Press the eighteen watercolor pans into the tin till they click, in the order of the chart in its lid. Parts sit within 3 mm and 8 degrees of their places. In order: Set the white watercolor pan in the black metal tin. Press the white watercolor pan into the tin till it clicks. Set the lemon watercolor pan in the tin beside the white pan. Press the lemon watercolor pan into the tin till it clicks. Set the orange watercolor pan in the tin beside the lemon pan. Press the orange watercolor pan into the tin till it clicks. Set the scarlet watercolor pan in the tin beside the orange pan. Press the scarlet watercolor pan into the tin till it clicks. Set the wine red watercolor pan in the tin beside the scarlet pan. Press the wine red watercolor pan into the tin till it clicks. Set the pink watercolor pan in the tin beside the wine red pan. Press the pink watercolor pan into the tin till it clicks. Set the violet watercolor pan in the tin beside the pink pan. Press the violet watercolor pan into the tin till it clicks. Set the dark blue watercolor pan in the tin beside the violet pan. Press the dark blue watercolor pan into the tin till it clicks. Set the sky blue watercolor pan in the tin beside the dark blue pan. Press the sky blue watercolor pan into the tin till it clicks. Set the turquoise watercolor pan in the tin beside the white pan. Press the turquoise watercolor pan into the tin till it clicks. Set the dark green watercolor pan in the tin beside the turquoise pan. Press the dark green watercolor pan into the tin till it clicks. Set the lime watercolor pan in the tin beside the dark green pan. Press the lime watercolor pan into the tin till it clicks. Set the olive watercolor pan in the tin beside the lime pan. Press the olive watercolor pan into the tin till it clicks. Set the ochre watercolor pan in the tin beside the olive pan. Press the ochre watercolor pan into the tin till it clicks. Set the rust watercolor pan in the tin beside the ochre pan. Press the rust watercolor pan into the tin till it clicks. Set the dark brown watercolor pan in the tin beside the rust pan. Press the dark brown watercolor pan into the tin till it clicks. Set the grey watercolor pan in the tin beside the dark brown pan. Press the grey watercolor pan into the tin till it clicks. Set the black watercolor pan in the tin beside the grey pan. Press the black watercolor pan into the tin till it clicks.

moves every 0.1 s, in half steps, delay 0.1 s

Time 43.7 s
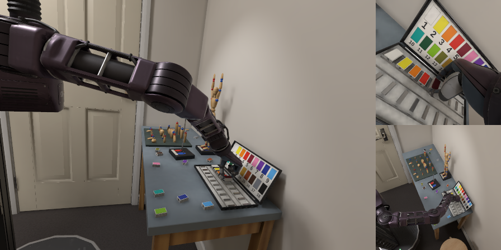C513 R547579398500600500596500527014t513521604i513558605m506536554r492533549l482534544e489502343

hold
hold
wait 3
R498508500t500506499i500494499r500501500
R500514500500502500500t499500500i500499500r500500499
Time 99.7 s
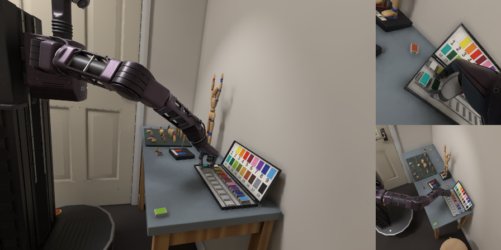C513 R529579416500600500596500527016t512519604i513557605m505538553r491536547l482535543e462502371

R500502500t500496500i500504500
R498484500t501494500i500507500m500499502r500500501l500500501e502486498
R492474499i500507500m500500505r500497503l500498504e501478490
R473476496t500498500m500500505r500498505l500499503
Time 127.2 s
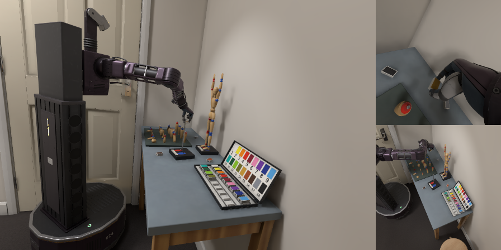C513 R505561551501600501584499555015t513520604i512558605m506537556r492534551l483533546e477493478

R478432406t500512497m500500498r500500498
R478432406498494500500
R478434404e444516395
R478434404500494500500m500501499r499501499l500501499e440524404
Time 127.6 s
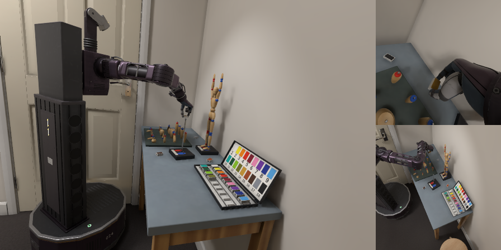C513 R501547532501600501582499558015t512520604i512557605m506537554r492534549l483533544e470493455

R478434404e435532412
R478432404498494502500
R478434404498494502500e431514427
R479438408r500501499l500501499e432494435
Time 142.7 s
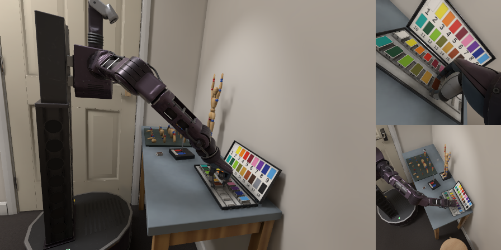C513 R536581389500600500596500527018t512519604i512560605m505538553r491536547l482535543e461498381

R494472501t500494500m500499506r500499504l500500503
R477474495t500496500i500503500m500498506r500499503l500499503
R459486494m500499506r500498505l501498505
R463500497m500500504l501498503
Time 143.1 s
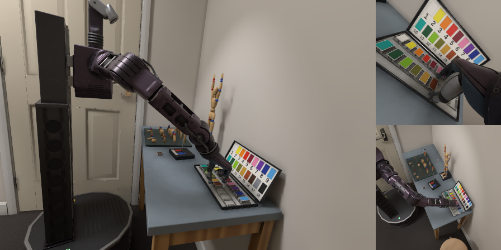C513 R534577388500600500596500527025t512513604i512565605m505536558r491535551l481534546e458496378

R480508499r500499504
R490522501m500501502l500500501
R492534501l500500502
R490544499m500500501
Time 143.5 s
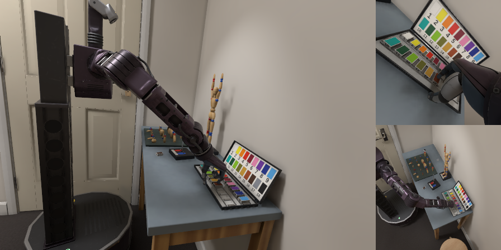C513 R530579387502600501596498527026t512513604i512565605m505537562r491533555l482533549e455495376

R490546499497500505500
R496520503497500508500
R501490504i501498502
R496476513497496510500i502496502
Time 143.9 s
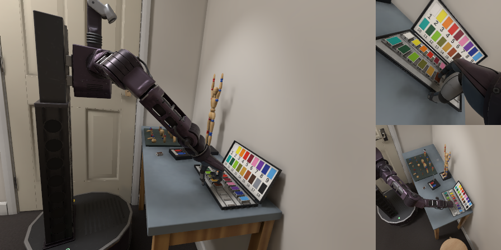C513 R529579387504600501596496526027t512513604i511568604m505537562r491534555l482533550e455495376

R482474527497494505500
R457480549498490502500
R437490570500488502500i500500499e465490481
R427498581500488502500
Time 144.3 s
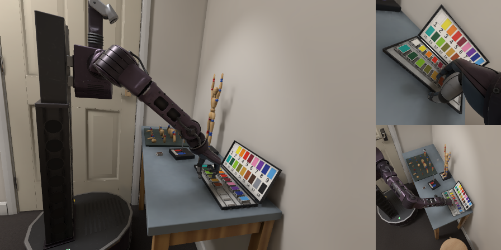C513 R524576393500600500595500531025t512513604i513564606m505537562r491534555l482533550e451493373

R427498583500488500500
R425498586500488500500
R425500584500488500500
R425502584500486500500
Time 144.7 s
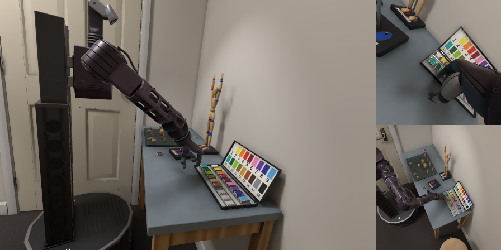C513 R510575409500600499592500539026t512513604i513565605m505537562r491534555l482533550e444491370

R427502583502486500500
R427500583502488500500
R427500583500488502500
R427500581500486502500
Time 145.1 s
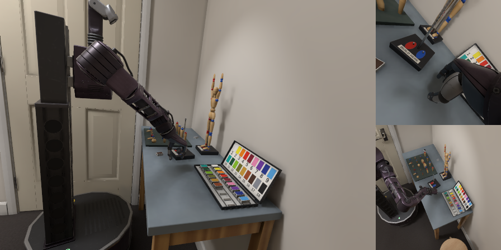C513 R494575425501600500588499547026t512513604i513565605m505537562r491534555l482533550e442493369

R427502581500486500500
R432506576500486500500e546506524
R443514567500488500500
R457518551500490502500
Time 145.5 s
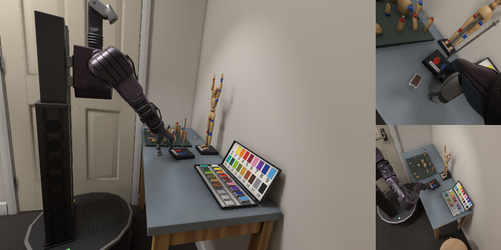C513 R480576440501600500584499555026t512513604i513565605m505537562r491534555l482533550e448494372

R471518535500492502500
R484510516
R493504507500498500500
hold
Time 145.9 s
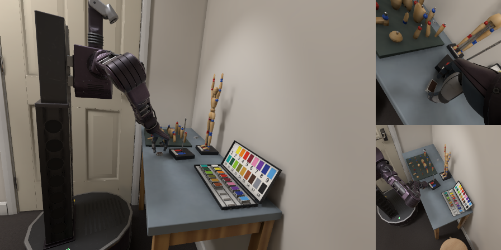C513 R475579446500600500581500558026t512513604i513565605m505537562r491534555l482533550e456496376

hold
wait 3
R500502500
R500504500
R500502500
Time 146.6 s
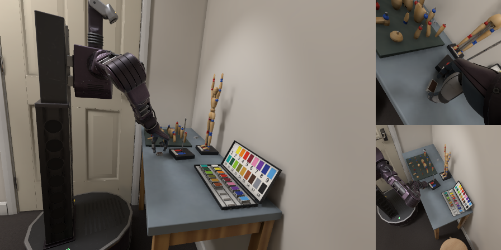C513 R475579446500600500581500559026t512513604i513565605m505537562r491534555l482533550e456496377

hold
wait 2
R500510502t500505500i499496500
R500520502500498500500
R500518502i500496500
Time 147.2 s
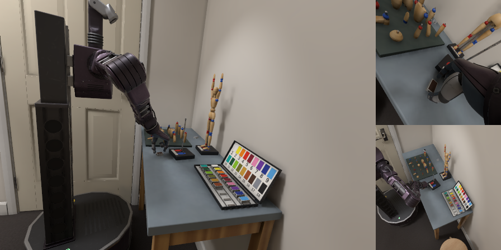C513 R475580446500600500581500559025t512513604i513564605m505537562r491534555l482533550e456497377

R500510502t500504500i500496500
Rt500504500i500496500
R498498500t500504500i500496500
R498484502t500499500i500501500
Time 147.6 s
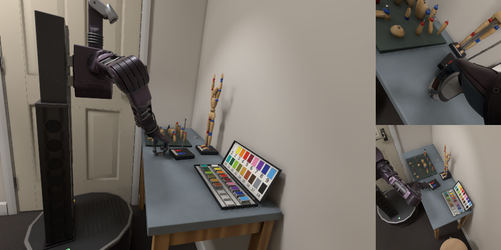C513 R475582446500600500580500559017t512519604i512560605m505537562r491534555l482533550e458497378

R502468500500502500500t501504499i501496499l501500499
R512464488500506500500t501508498i501491498m500500498r500500498l501500498
R526468472500508500500t501512497i501488497m500500497
R549482448500510500500i501489498r500500497l501500498
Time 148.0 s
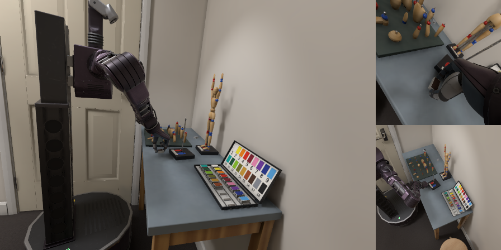C513 R476578445500600500581500558016t513520604i513559605m505537562r491534555l482533549e454496375

R567492432500512500500t501511498m500500497l501500498
R576498422500512500500i502489498m500500497r500500498
R577500420500512498500r500500498l500500498
R577500420500512498500m500500497r500500498l500500498
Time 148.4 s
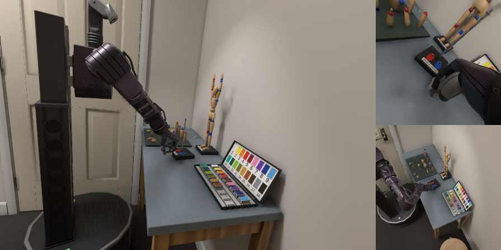C513 R488575433500600500585500552015t513520604i513558605m505537558r491533552l483533547e446492370

R577500420498512500500
R577498420498512500500m500500497r500501498l500500498
R579498418500512498500
R577498420500512498500
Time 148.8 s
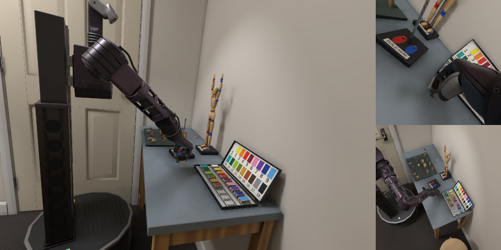C513 R504576417500600500589500545015t513520604i513558605m505537555r492533550l482533545e445490370

R575498420500512500500m500501499r500501498l500501499
R576500422498512500500
R577500420498512500500
R577500420498510500500
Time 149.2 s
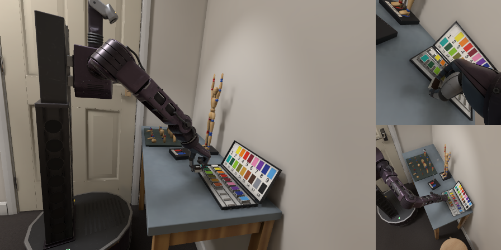C513 R520576400500600500593500537015t513520604i513558605m505537553r492535548l482534543e450490372

R574498423500510498500
R560502439500510498500
R542508457500510498500
R523516476500508500500
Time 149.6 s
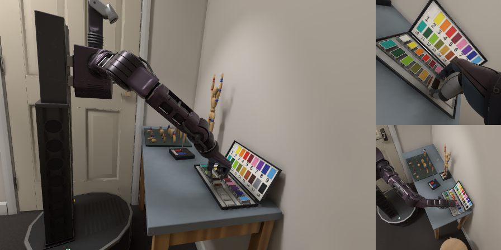C513 R535576386500600500595500530015t513520604i513558605m505538553r492535548l482534543e457496377

R510520488
hold
R500504502498500498500
hold
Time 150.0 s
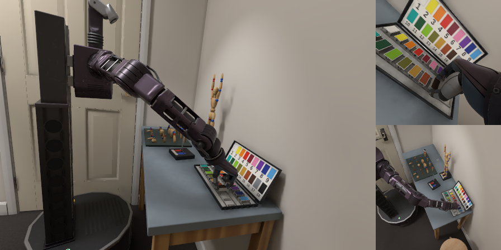C513 R538579382500600501596500527015t513520604i513558605m505538553r492535548l482534543e461500381

hold
R498498502
hold
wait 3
R497496505
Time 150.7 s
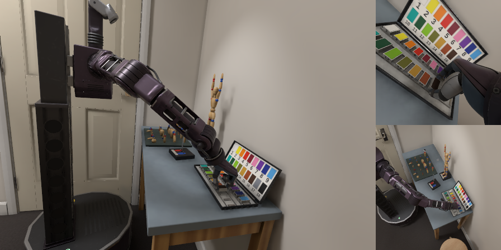C513 R538579382501600500596499527015t513520604i513558605m505538553r492535548l482534543e461500381

hold
hold
hold
R500506502500502500500t501508498i501492498r500501499l500501500
R500512500500504500500t500503499i500497499r500501500
